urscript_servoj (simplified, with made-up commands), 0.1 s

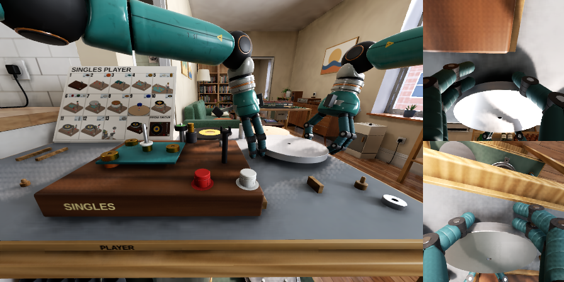R joints 86 68 -60 70 -78 86 4, 580 -317 36, -7 26 -96, -96 -29 -1, 50, tips 0 -34 146, 12 33 146, -12 33 147. L joints 108 22 -75 64 -86 73 62, 549 -114 40, -1 -26 -97, 100 -3 -1, 49, tips 0 34 146, 12 -33 147, -12 -33 147. Torso joints 407. Base. Head 0 19. Camera 192 0 178, 95 0 -32, 0 -100 0
right: servoj([1.5037, 1.1844, -1.0398, 1.2291, -1.3623, 1.4964, 0.0640])
right: rq_move(154)
right: set_thumb([0.000, -0.034, 0.146])
right: set_index([0.012, 0.033, 0.146])
right: set_middle([-0.012, 0.033, 0.147])
left: servoj([1.8897, 0.3892, -1.3139, 1.1239, -1.5030, 1.2816, 1.0785])
left: rq_move(155)
left: set_thumb([0.000, 0.034, 0.146])
left: set_index([0.012, -0.033, 0.147])
left: set_middle([-0.012, -0.033, 0.147])
set_torso([0.407])
set_base([0.000, 0.000, 0.0000])
set_head([-0.0015, 0.3288])

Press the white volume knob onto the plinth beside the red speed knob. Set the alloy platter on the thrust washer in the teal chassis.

right: servoj([1.4955, 1.1790, -1.0420, 1.2371, -1.3678, 1.4841, 0.0720])
right: set_index([0.012, 0.033, 0.147])
left: servoj([1.8857, 0.3729, -1.3170, 1.1028, -1.5067, 1.2750, 1.0719])
left: rq_move(154)
left: set_index([0.012, -0.033, 0.146])
left: set_middle([-0.012, -0.033, 0.146])
set_base([0.000, 0.000, 0.0001])
